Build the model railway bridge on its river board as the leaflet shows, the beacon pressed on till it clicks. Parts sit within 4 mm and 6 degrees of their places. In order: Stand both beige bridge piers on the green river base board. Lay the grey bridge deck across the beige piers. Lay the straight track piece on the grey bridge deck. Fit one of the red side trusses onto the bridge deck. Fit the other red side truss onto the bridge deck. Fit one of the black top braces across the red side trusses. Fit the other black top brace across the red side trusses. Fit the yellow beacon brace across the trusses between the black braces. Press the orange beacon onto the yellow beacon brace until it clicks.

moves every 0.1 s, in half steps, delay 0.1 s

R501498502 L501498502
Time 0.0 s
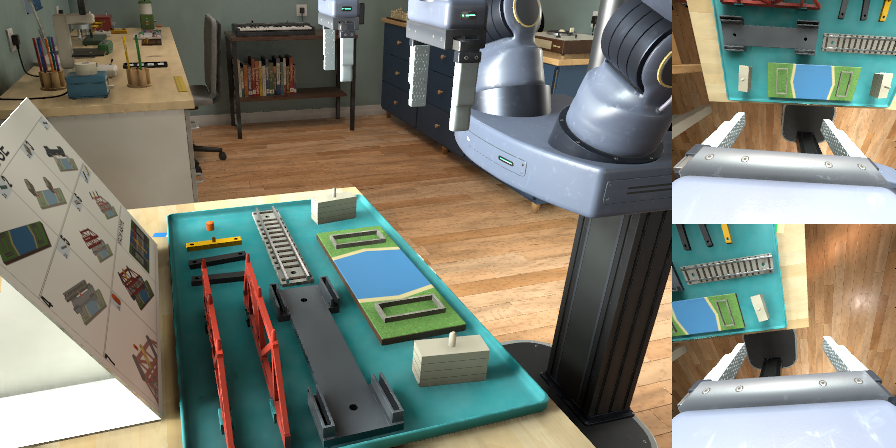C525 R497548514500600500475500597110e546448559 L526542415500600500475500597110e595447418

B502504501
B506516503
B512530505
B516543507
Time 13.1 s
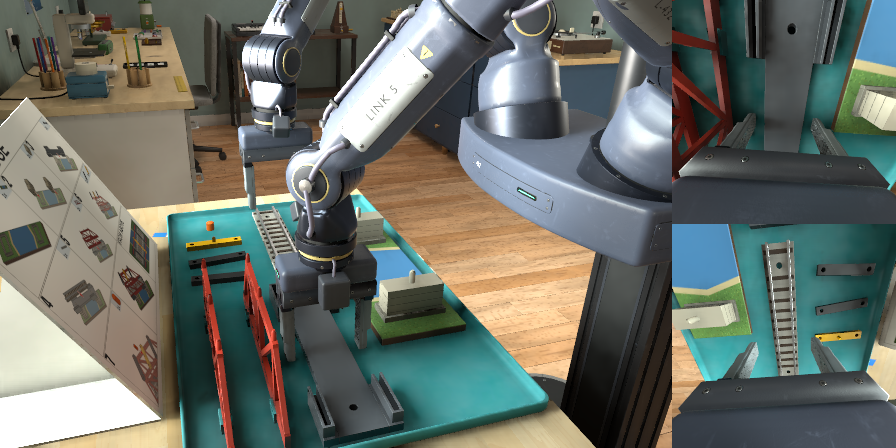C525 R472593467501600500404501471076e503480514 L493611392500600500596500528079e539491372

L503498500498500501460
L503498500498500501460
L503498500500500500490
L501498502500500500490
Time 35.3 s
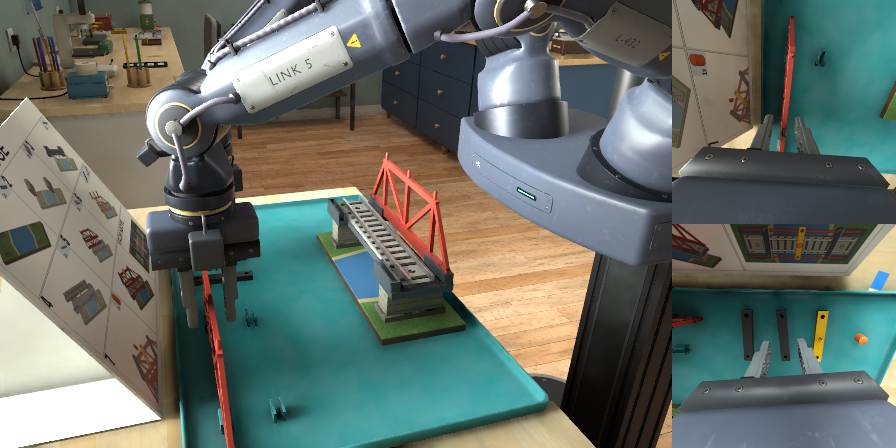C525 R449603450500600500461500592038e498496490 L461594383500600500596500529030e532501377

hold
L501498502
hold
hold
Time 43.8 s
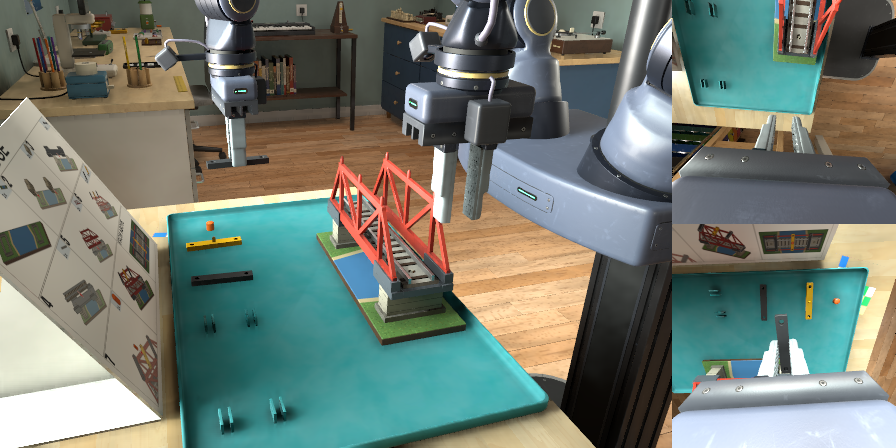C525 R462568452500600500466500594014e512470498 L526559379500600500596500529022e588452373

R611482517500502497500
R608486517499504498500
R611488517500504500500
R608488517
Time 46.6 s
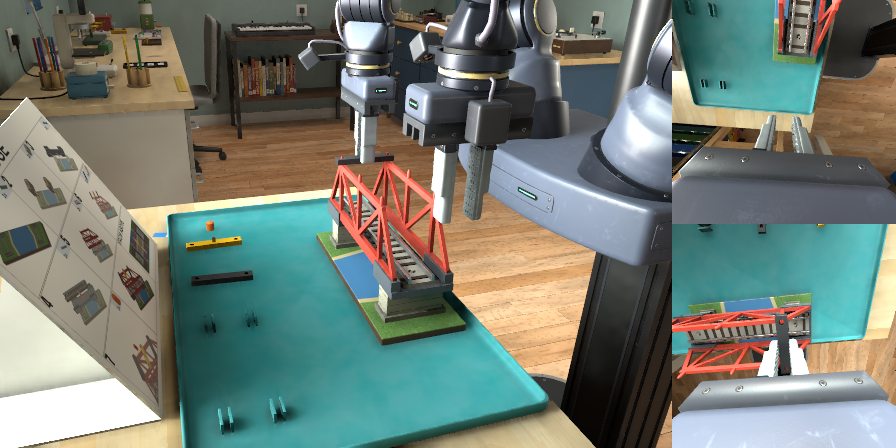C525 R507570459500600500472500596014e532452504 L526559379500600500596500529022e588452373

hold
hold
hold
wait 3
R503482500
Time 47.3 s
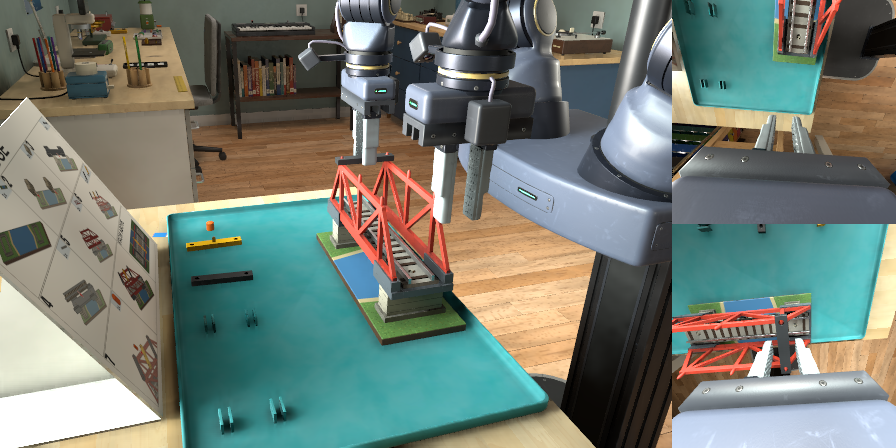C525 R507570459500600500472500596031e532452504 L526559379500600500596500529022e588452373

R497464500500502500500
R473458489
R444464477500502500506
R421494467500502500500
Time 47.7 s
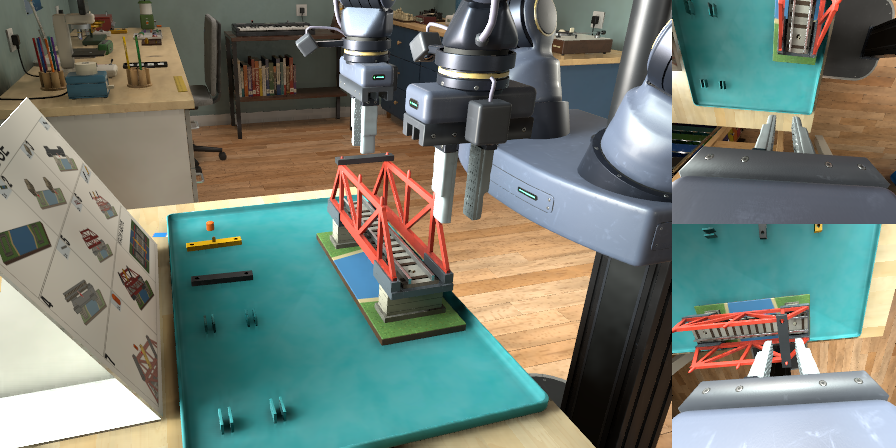C525 R505565458500600500473500596031e533451506 L527559379500600500596500529022e588452373

R408524462500504500500
R407544463
R407548463
R410548464498502501500
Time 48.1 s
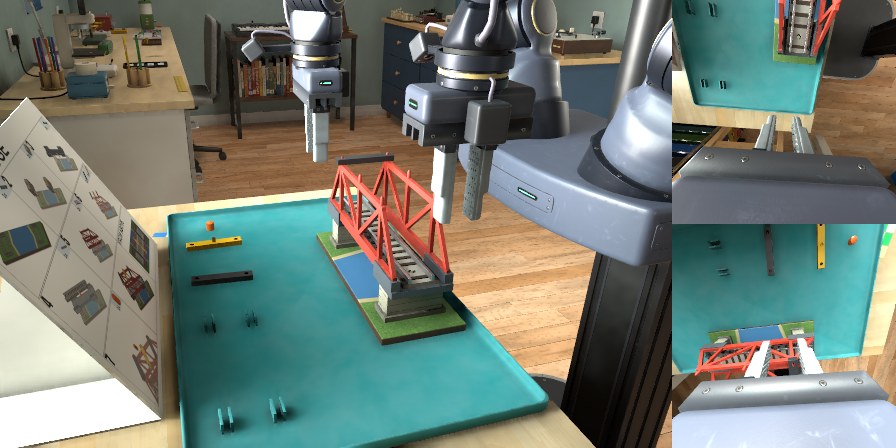C525 R487568450501600500474500597037e523459498 L526559379500600500596500529022e588452373

R408550462
R410554464500502503500
R414558465500502503500
R426568471498502501500
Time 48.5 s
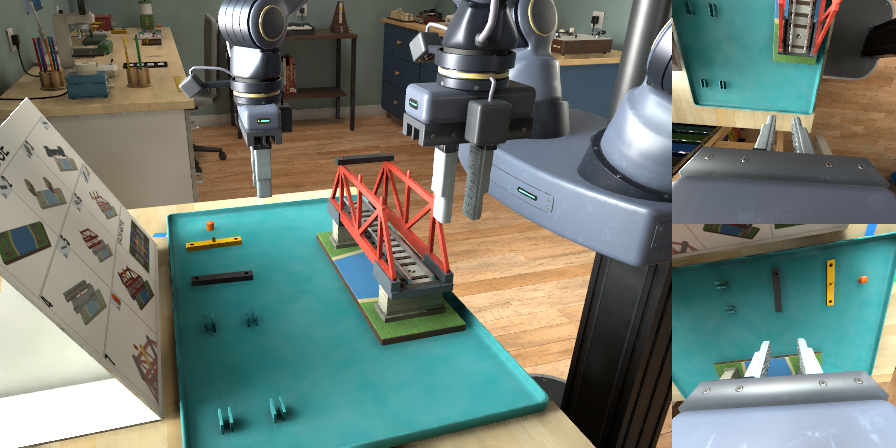C525 R467579442501600500476500597037e510474489 L526559379500600499596500529022e588452373

R441580476498502501500
R462582485500502503500e467584476
R482572494500502503500
R496552498498502501500
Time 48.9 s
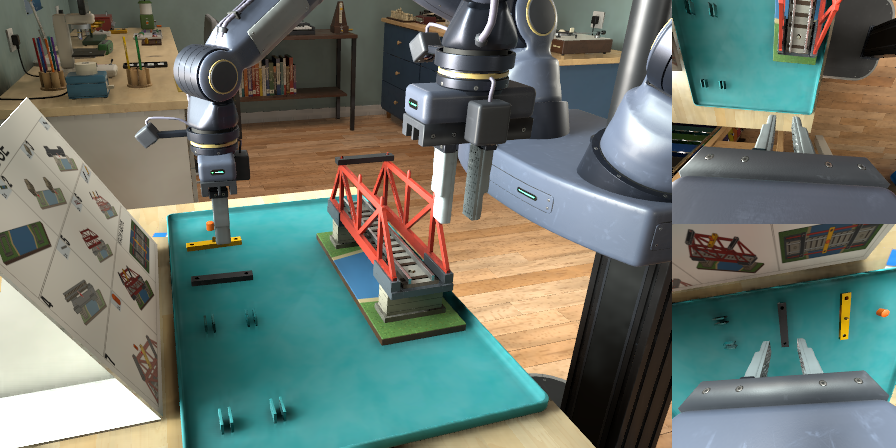C525 R454595436501600500477500597037e502493481 L526559379500600500596500529022e588452373

R501536502
R501514502
hold
hold
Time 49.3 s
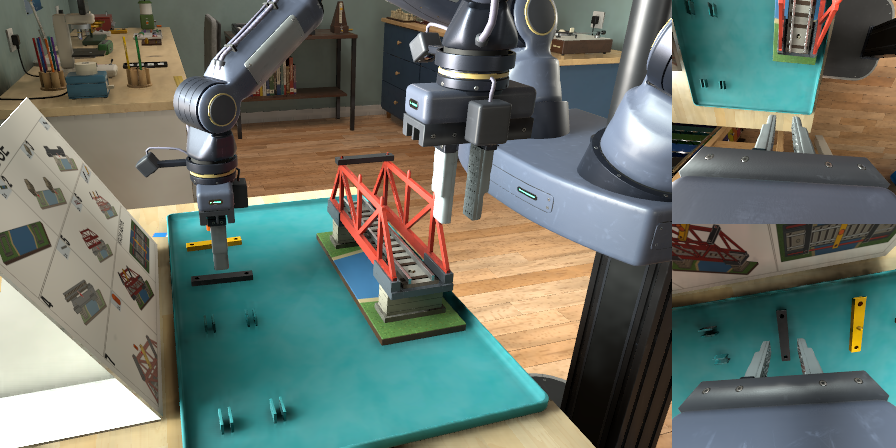C525 R453603436500600500478500598037e500499480 L526559379500600500596500529022e588452373

R501510502
R501524502
R501532502
R501532502500500500462
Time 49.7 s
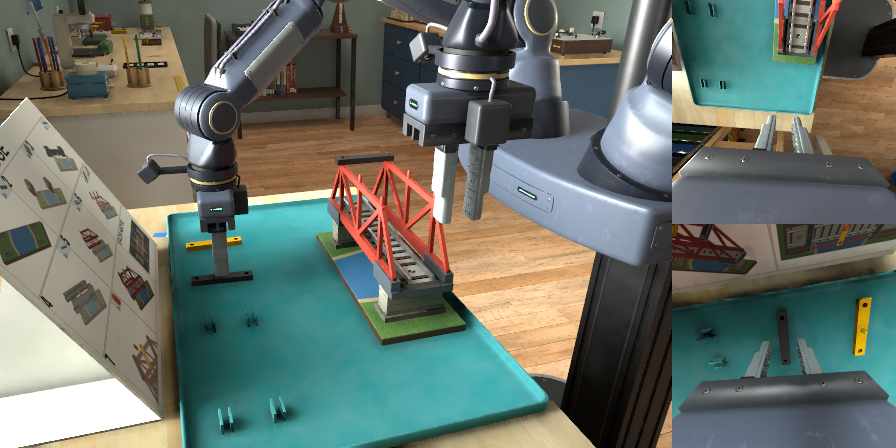C525 R453606436500600500478500598037e500501480 L526559379500600500596500529022e588452373

R501524502
R501512502
hold
R501500502
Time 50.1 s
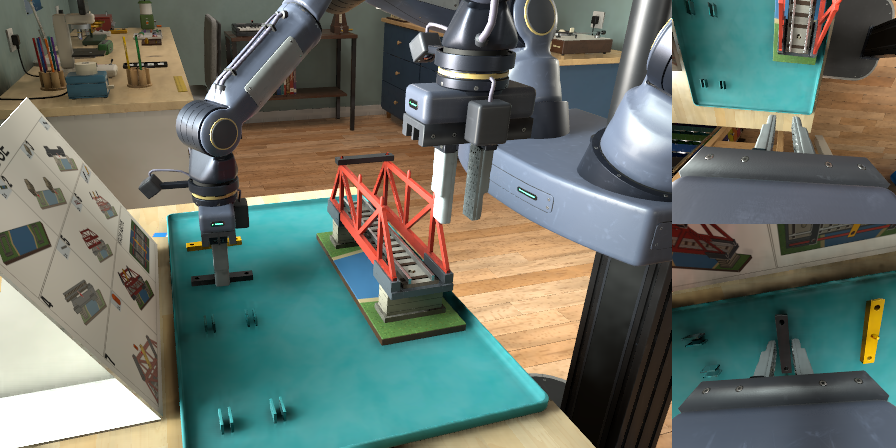C525 R453611436500600500478500598016e499505479 L526559379500600500596500529022e588452373

hold
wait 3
R501484502
R501464502
R501436502
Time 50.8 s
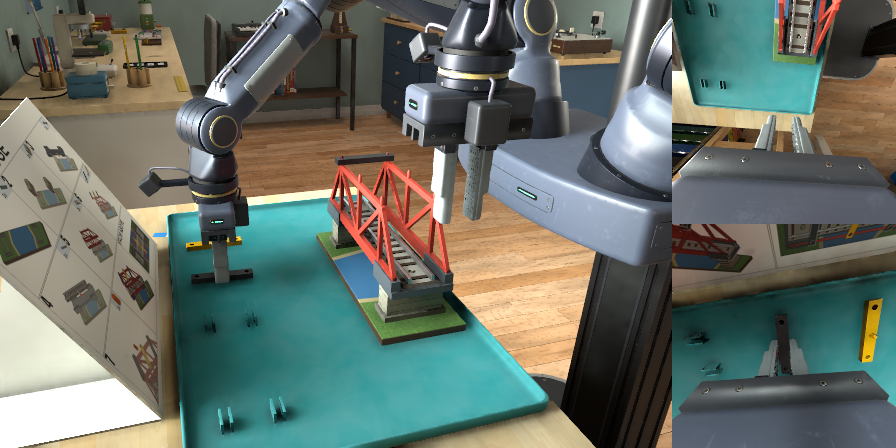C525 R453609436500600500478500598014e499504479 L526559379500600500596500529022e588452373

R506414500500498500500
R512400498
R520398496
R539404491502498499500
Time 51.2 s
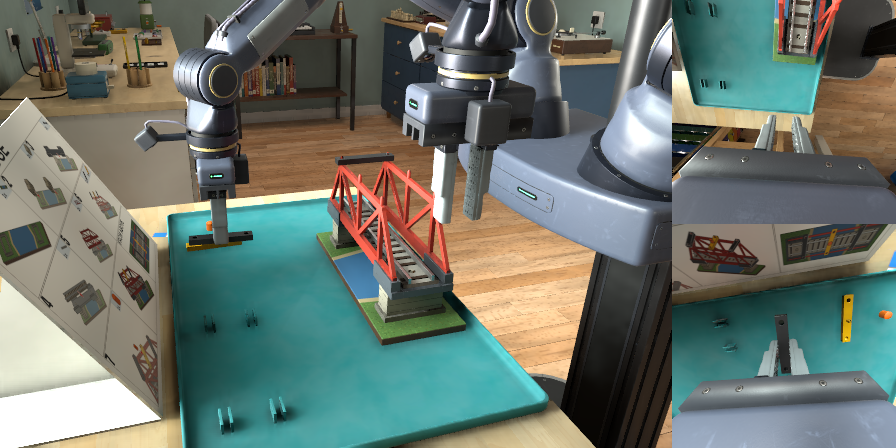C525 R455591435500600500477500597014e502492481 L526559379500600500596500529022e588452373

R561416486
R577432480
R589448478500498500500
R596460477
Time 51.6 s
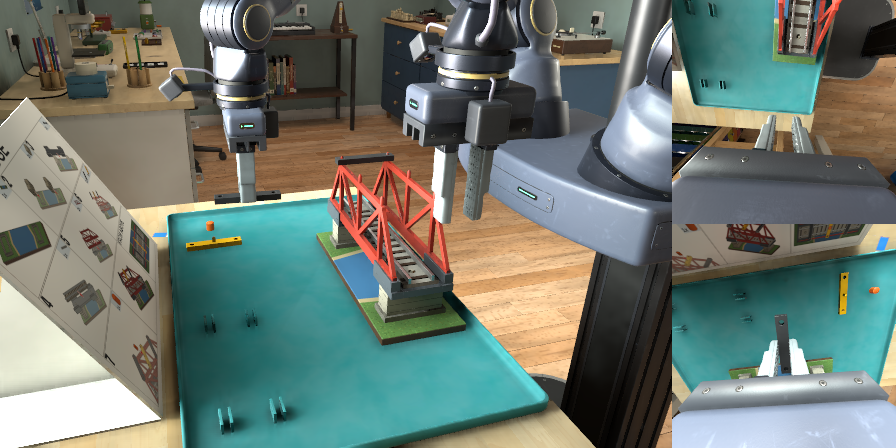C525 R468575432500600500476500597014e510477483 L526559379500600500596500529022e588452373

R597466476
R597470476
R599470475500498500500
R599468475e540468498
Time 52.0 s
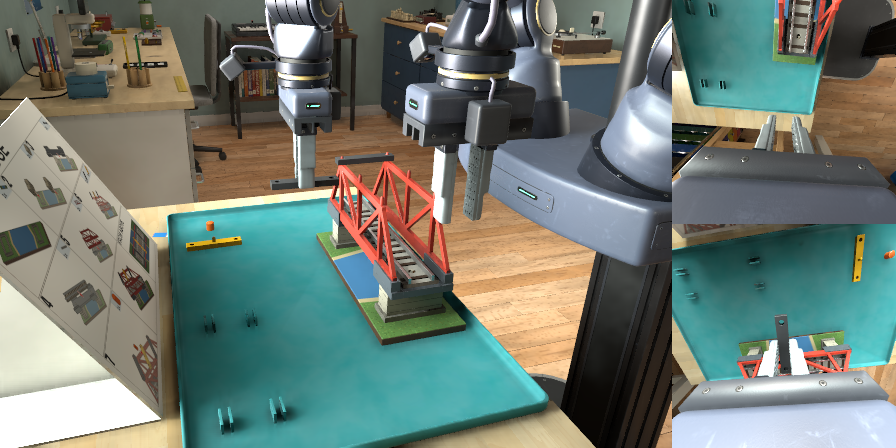C525 R488568426500600500475500597014e520466482 L526559379500600500596500529022e588452373

R599470475499498498500
R597474476
R594480476502498499500
R580494480
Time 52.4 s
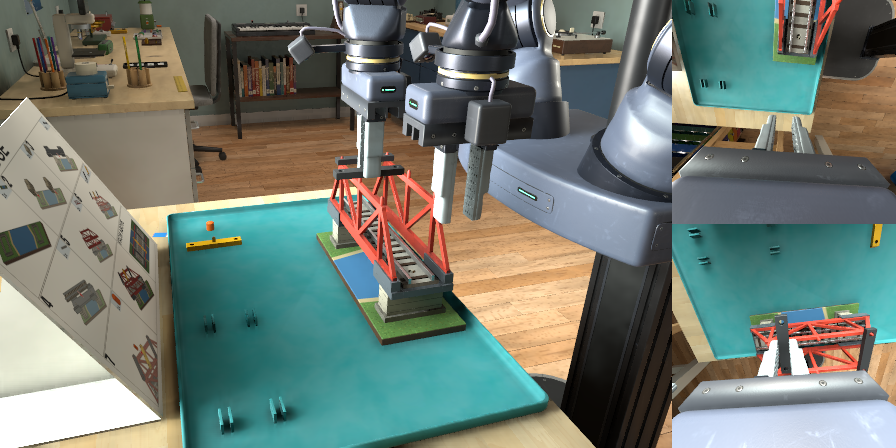C525 R509562421500600500474500597014e530459482 L526559379500600500596500529022e588452373

R559512487500498500500
R535522495 L501498502
R513522500
R501514502
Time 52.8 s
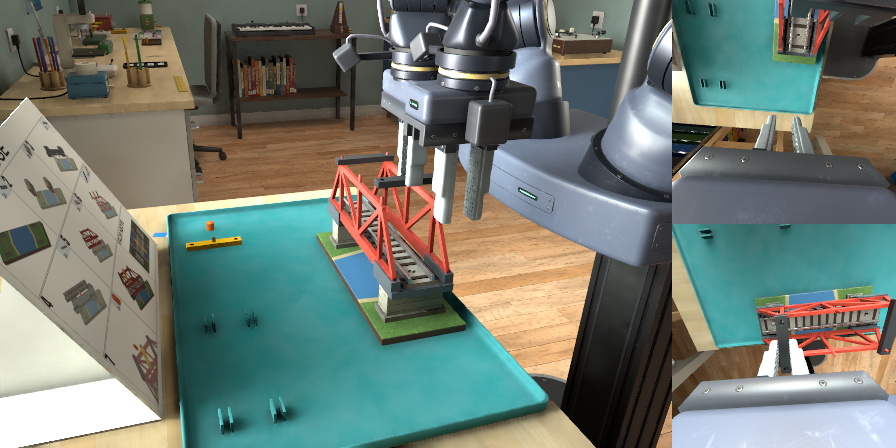C525 R520565418500600500473500596014e535457478 L526559379500600500596500529022e588452373

R500506503
R501500502500498500500
hold
hold
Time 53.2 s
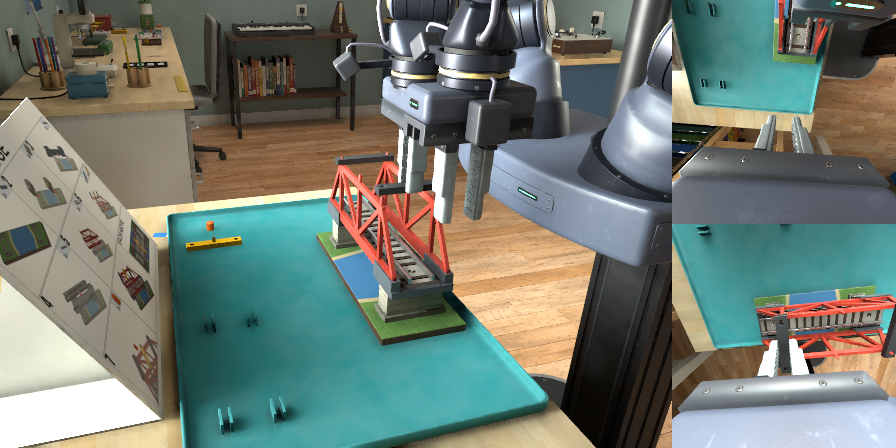C525 R520566418500600500472500596014e534458477 L526559379500600500596500529022e588452373

hold
hold
hold
R501500504
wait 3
R500500503
R501504504
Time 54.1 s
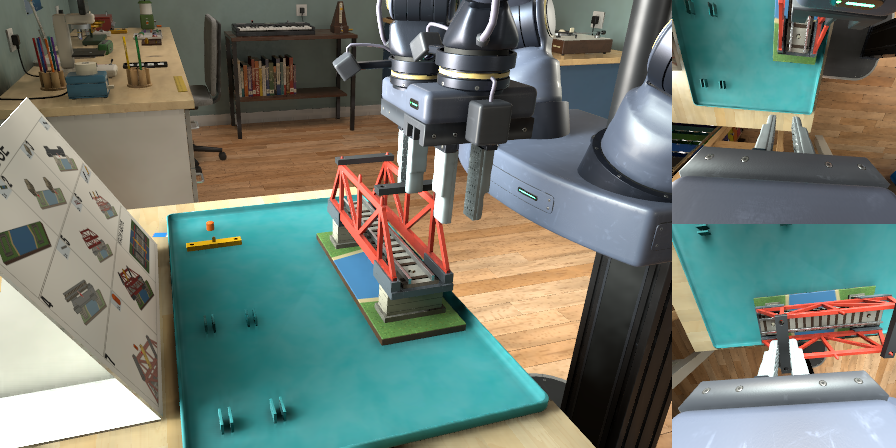C525 R520566418500600501472499596014e534458477 L526559379500600500596500529022e588452373

R501508504
R501510502
R501510502
R501510502
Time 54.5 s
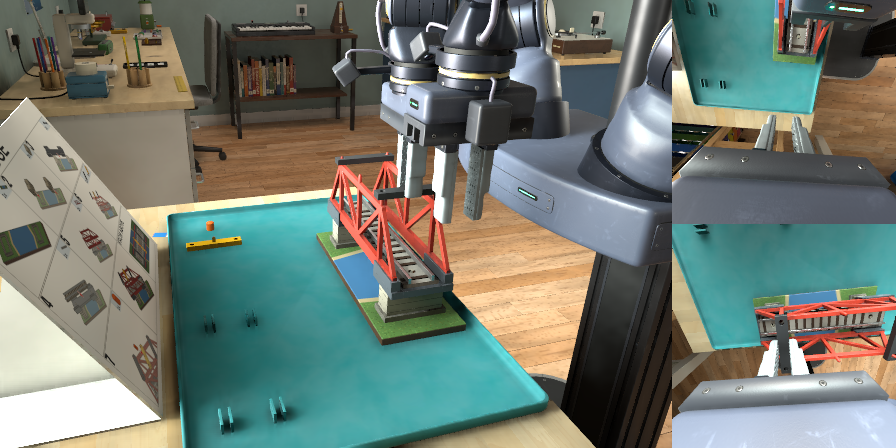C525 R520568418500600501472499596014e534459477 L526559379500600500596500529022e588452373

R503510503
R503508503497502500500
R500504503
R500500503500500500500
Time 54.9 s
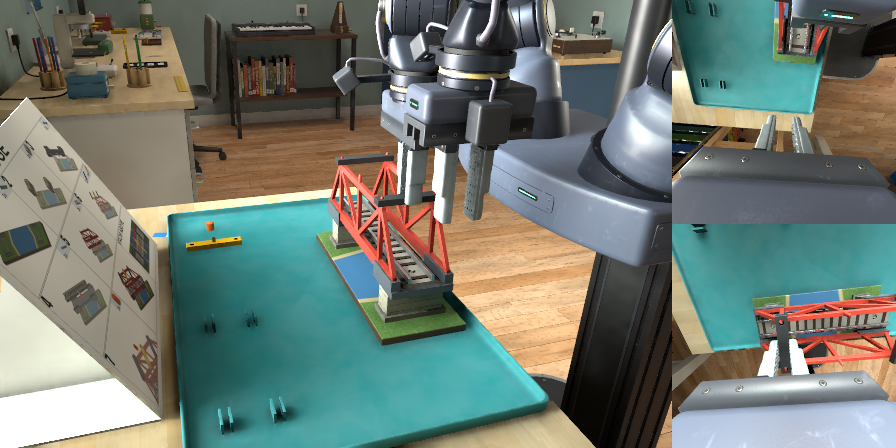C525 R520570418500600500473500596014e533460476 L527559379500600500596500529022e588452373

hold
hold
R501500502500500500517
hold
hold
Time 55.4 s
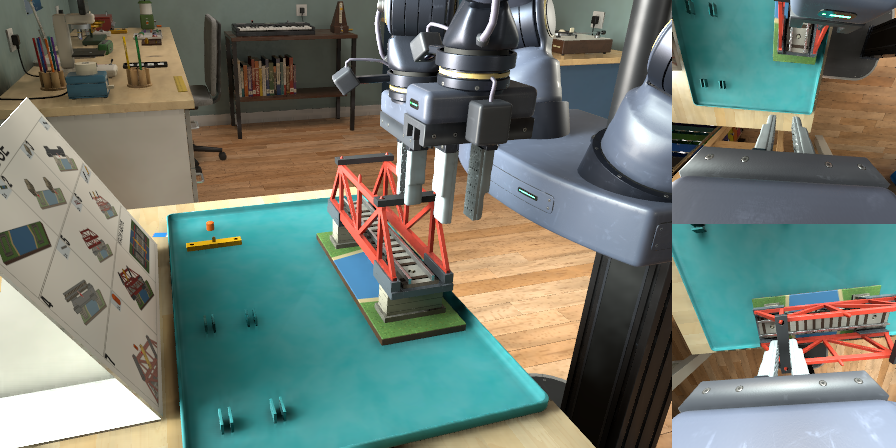C525 R520570418500600500472500596014e533460475 L527559379500600500596500529022e588452373

hold
hold
hold
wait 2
R503484503
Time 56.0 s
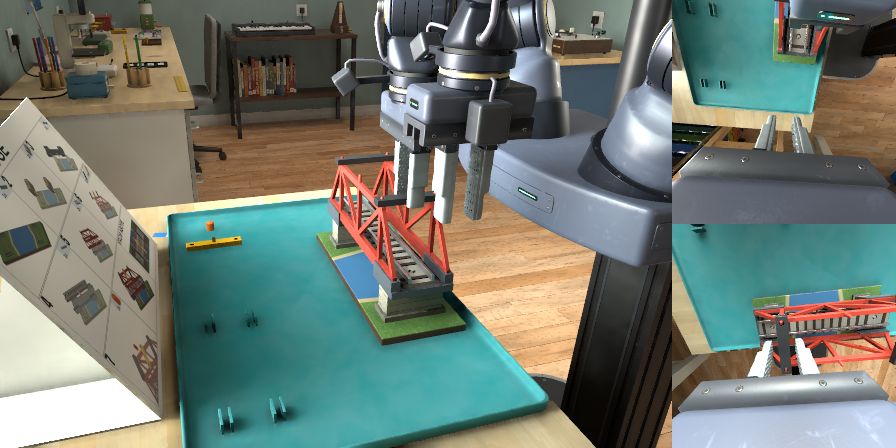C525 R520571418500600500472500596031e533460475 L526559379500600500596500529022e588452373

R498466504
R485446513
R468442524500498500506
R444468539
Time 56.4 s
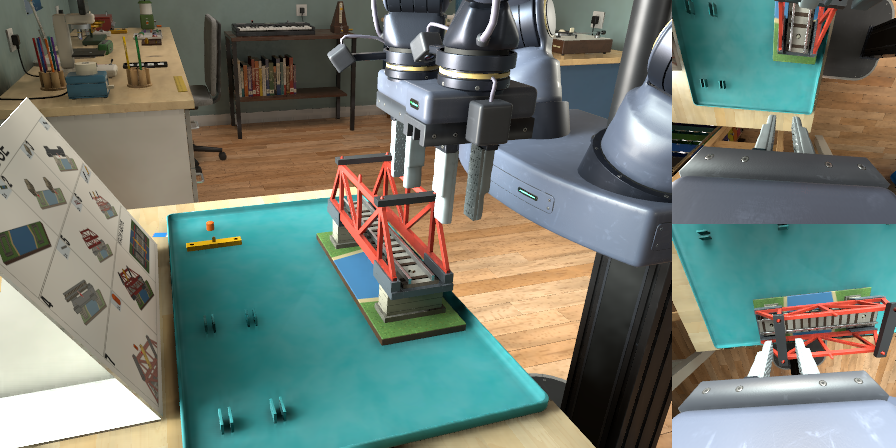C525 R517563420500600500472500596031e534457479 L527559379500600500596500529022e588452373

R425500550
R417526554
R417536554
R422540553
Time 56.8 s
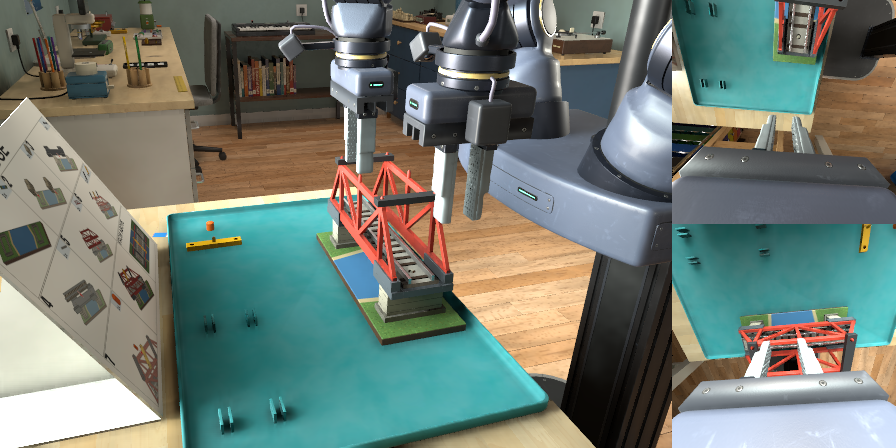C525 R502563429501600500472500596037e529458486 L526559379500600500596500529022e588452373

R420542554
R419542552
R417542554
R422540553498498501500
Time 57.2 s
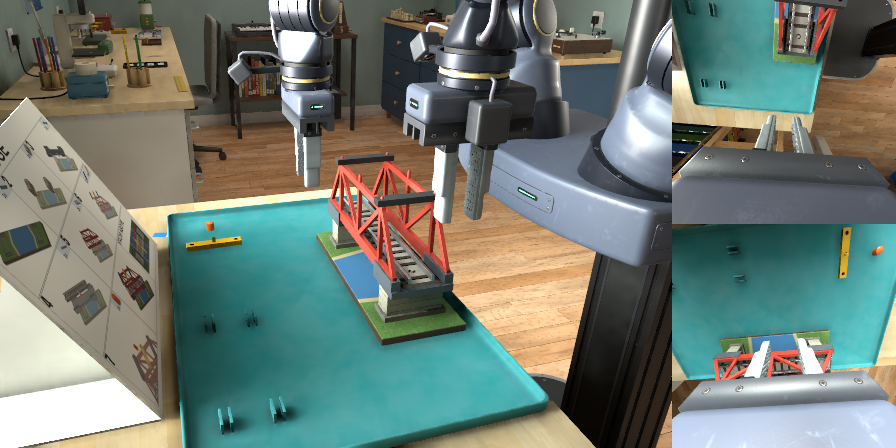C525 R484573440501600500472500596037e520464490 L526559379500600500596500529022e588452373

R422540553
R420540551
R419542552
R423540551
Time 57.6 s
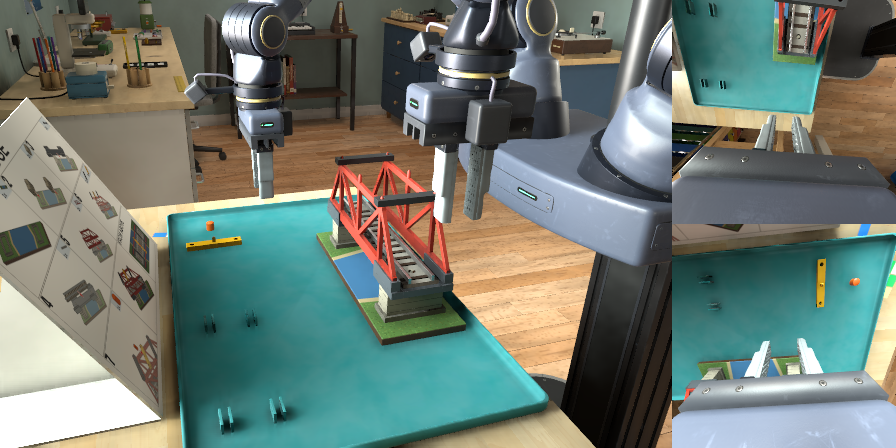C525 R467582451501600500471501596037e510472494 L526559379500600500596500529022e588452373

R423542551
R426548549
R432554544501498502500
R453554531
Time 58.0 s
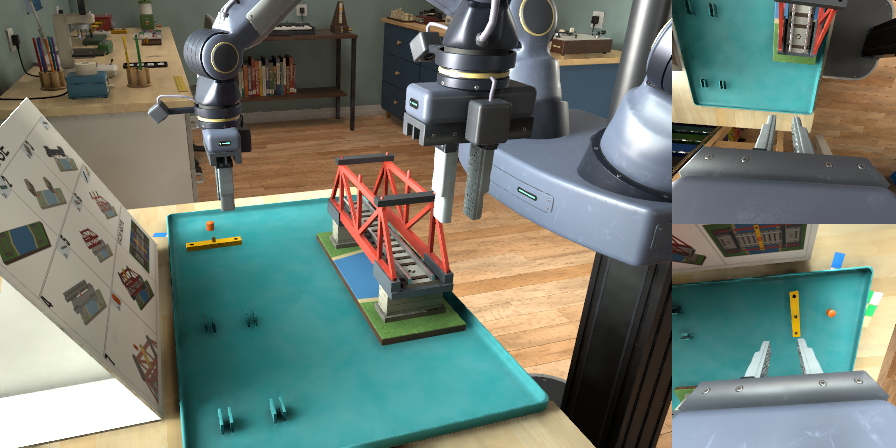C525 R450592462501600500471501596037e502484498 L526559379500600500596500529022e588452373

R474552519
R489540509
R497528503
R502512499498500501500
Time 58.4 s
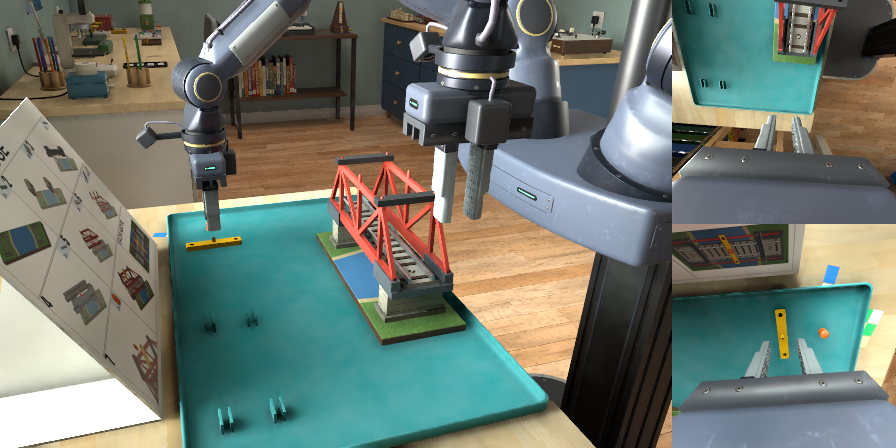C525 R445602465500600500470500595037e497494498 L526559379500600500596500529022e588452373

hold
hold
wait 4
R502498499
hold
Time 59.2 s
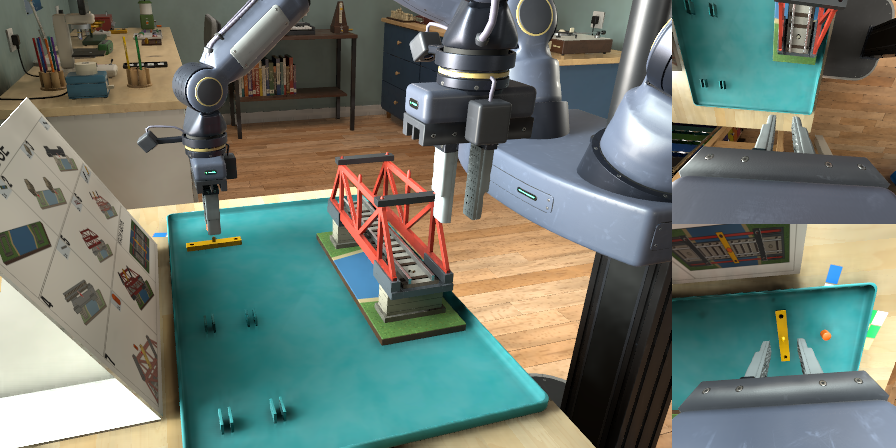C525 R445603465500600500470500595037e497495498 L526559379500600500596500529022e588452373

hold
hold
R501510502
R501522502
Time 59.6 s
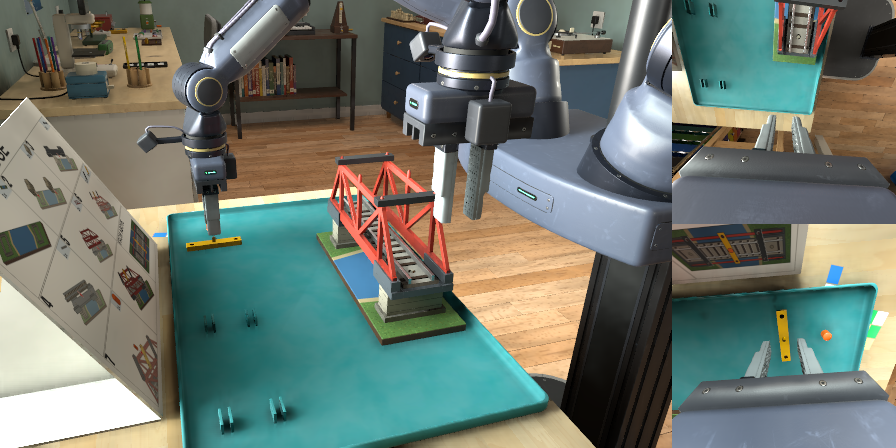C525 R445603464500600500470500595037e497495498 L526559379500600500596500529022e588452373

R501532502
R501532502500500500462
R503524503
R503514500
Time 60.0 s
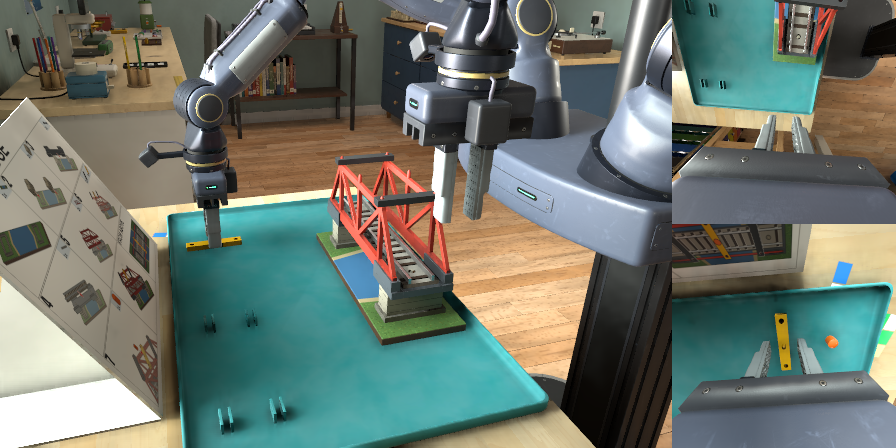C525 R445610465500600500470500595037e495500497 L526559379500600500596500529022e588452373

hold
hold
R501498502
hold
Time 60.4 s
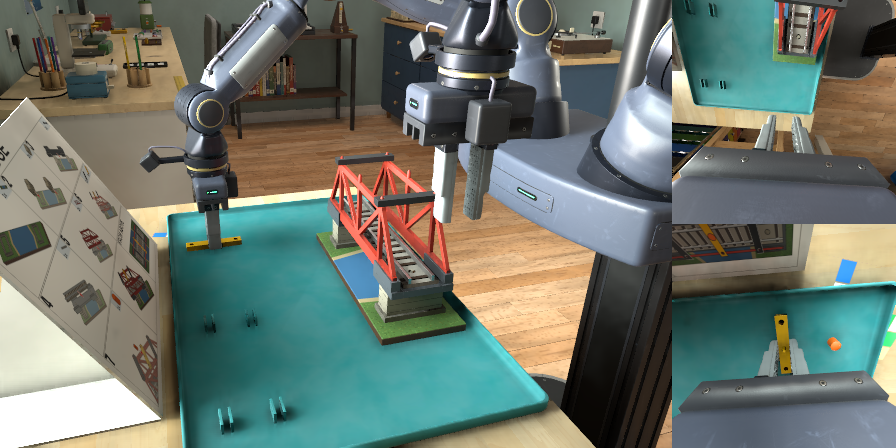C525 R445611465500600500470500595014e495501497 L526559379500600500596500529022e588452373

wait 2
R501480502e501492507
R501458502e506476510
R501428502e512458511
R503406500e520444512
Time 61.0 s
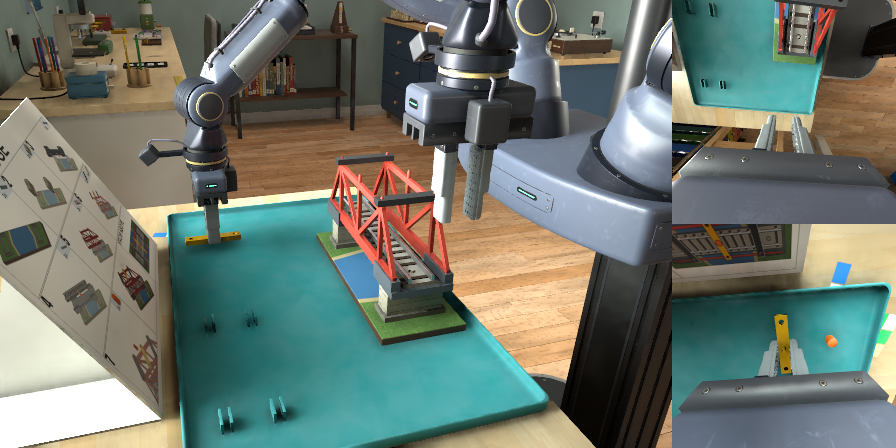C525 R444607465500600500470500595014e496498498 L526559379500600500596500529022e588452373

R503392500e524438514
R509388498e529438512
R522390492e535436510
R542400485502502499500e539434506
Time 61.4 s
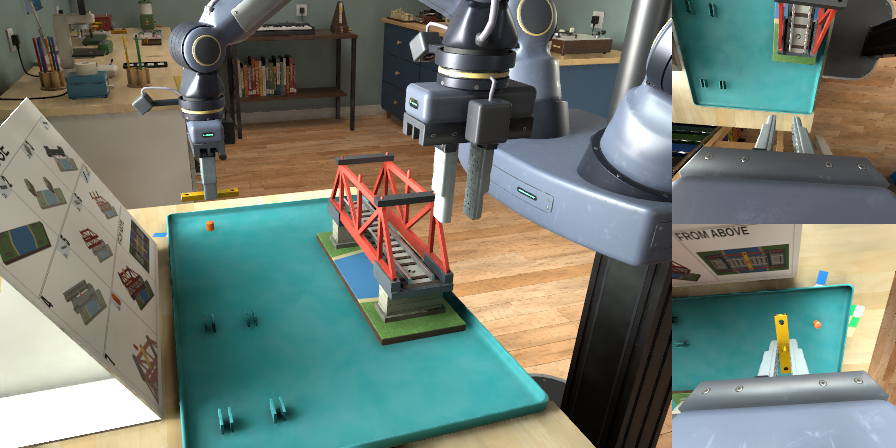C525 R445585464500600499470500595014e501485501 L526559379500600500596500529022e588452373

R566420476
R585442468
R598464465
R604478462
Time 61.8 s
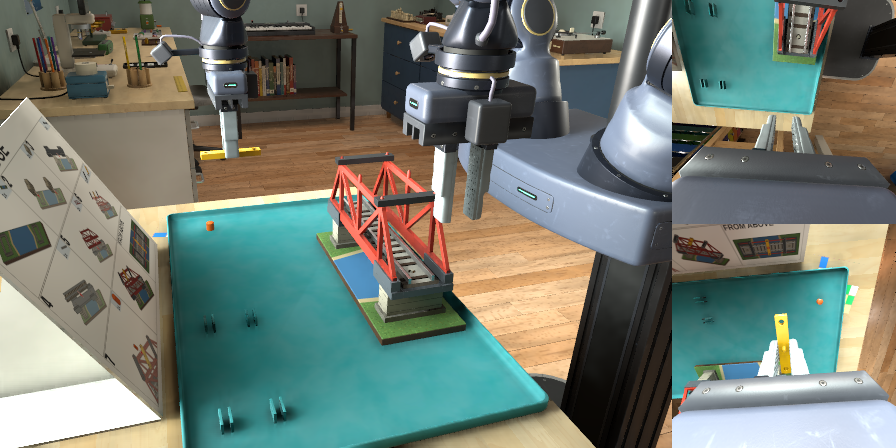C525 R458568460500600500471500596014e511470502 L526559379500600500596500529022e588452373

R607486460
R609486459
R607486460
R607488463500502500500
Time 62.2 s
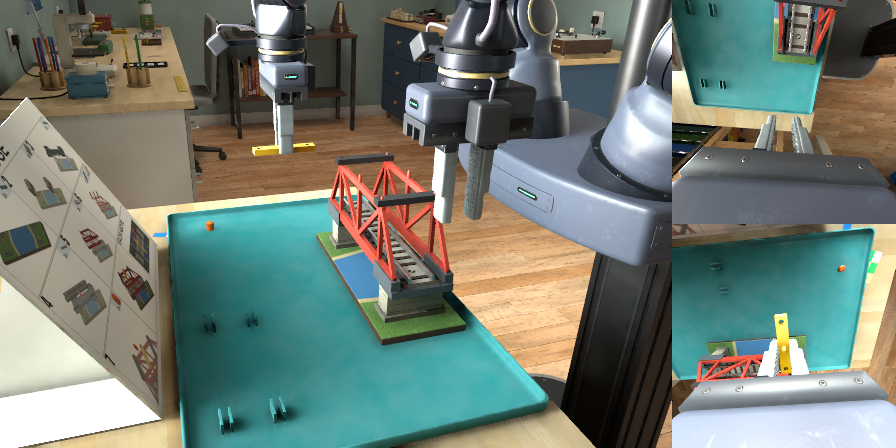C525 R480564451500600500471500596014e521460501 L526559379500600500596500529022e588452373

R608488461
R604490462
R591498465499500498500
R575506474
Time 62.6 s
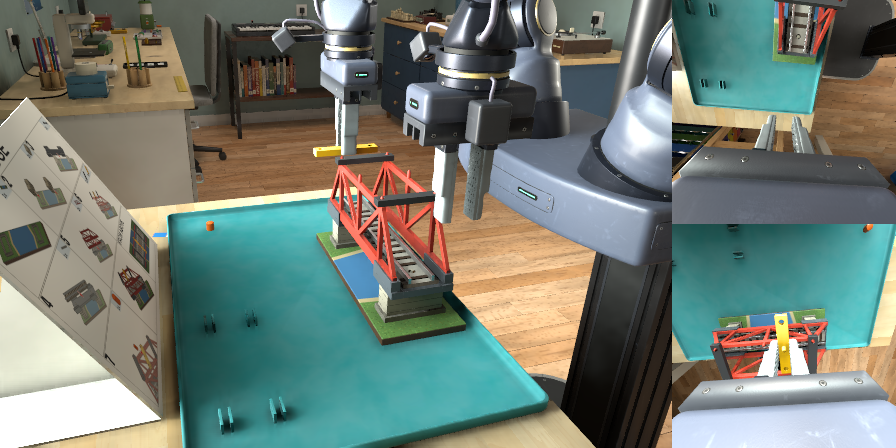C525 R502562443499600500472499596014e530454497 L527559379500600500596500529022e588452373

R547514484
R525520492
R509516498
R503508500
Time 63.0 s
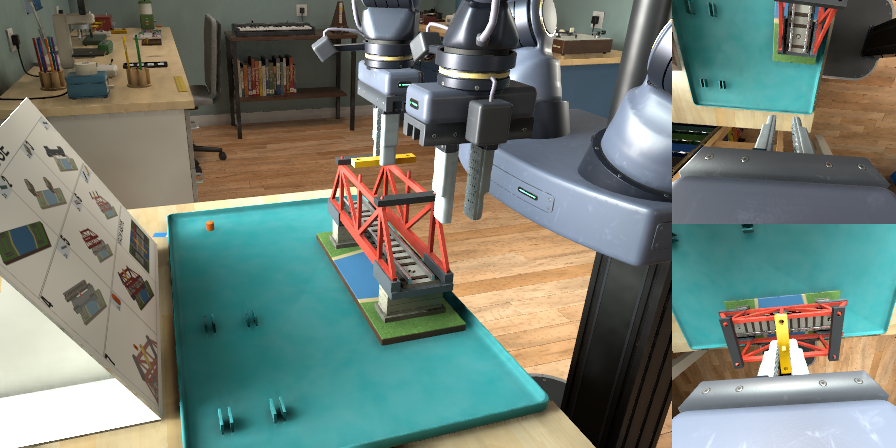C525 R513565439500600500472500596014e533453493 L526559379500600500596500529022e588452373

hold
hold
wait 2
R503502503500502500500
R503504503
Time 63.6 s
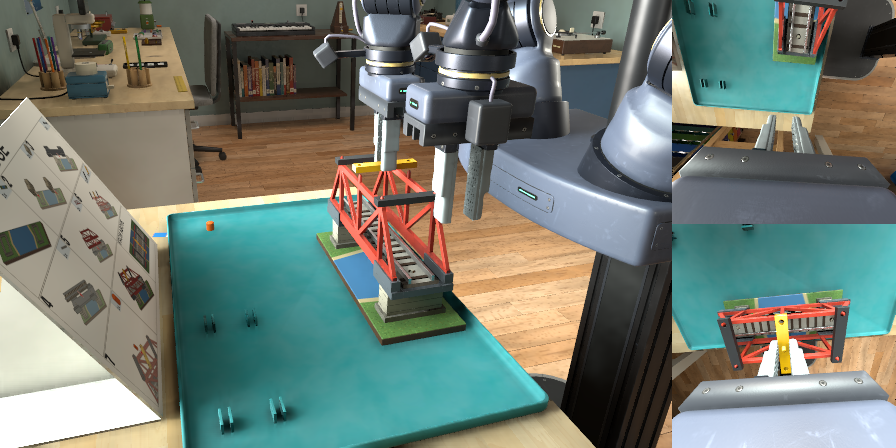C525 R514566438500600500472500596014e532454492 L526559379500600500596500529022e588452373

R504508502
R501510502
R501510502
R501510502
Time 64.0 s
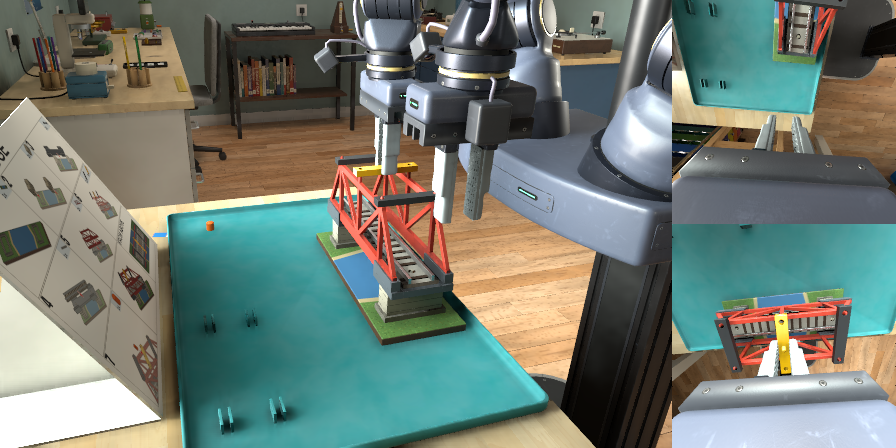C525 R514568438500600500472500596014e532454491 L526559379500600500596500529022e588452373

R503510503
R501508502
R501504502
hold
